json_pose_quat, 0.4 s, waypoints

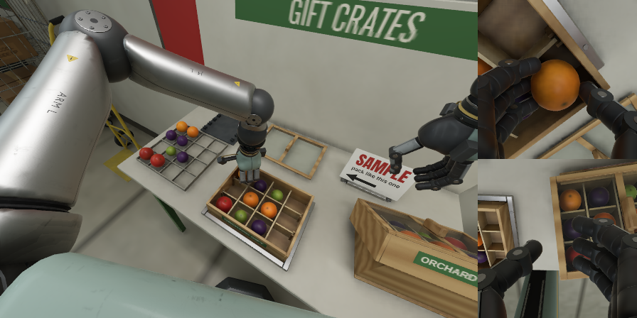R 438 -312 276, -1 0 -100, -26 -97 0, 30, tips 0 -24 144, 23 23 146, 0 23 146, -23 23 146. L 512 68 77, 15 8 -99, 91 39 17, 46, tips 0 30 144, 23 -24 145, 0 -33 147, -23 -25 146. Base. Camera 130 14 608, 63 13 -77, 20 -98 0
{"right": {"position": [0.438, -0.312, 0.276], "rotation": [0.000, -0.991, 0.131, 0.006], "gripper": 0.030, "thumb": [0.000, -0.024, 0.144], "index": [0.023, 0.023, 0.146], "middle": [0.000, 0.023, 0.146], "ring": [-0.023, 0.023, 0.146]}, "left": {"position": [0.512, 0.068, 0.077], "rotation": [0.043, 0.549, 0.831, 0.075], "gripper": 0.046, "thumb": [0.000, 0.030, 0.144], "index": [0.023, -0.024, 0.145], "middle": [0.000, -0.033, 0.147], "ring": [-0.023, -0.025, 0.146]}, "base": [0.000, 0.000, 0.000]}

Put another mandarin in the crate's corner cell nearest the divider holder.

{"right": {"thumb": [0.000, -0.025, 0.144]}, "left": {"position": [0.513, 0.069, 0.077], "gripper": 0.031, "thumb": [0.000, 0.021, 0.142], "index": [0.023, -0.023, 0.145], "middle": [0.000, -0.022, 0.145], "ring": [-0.023, -0.022, 0.145]}}
